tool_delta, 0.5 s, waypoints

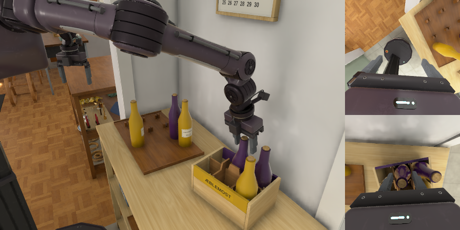R 219 462 659, 21 97 14, 56 0 -83, 53. L -424 356 1016, 0 100 0, 98 0 -21, 110. Base. Camera 660, -1 47 88, 100 3 0

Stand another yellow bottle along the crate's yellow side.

R515479439501500496500 L500500500500500500500 B500500500
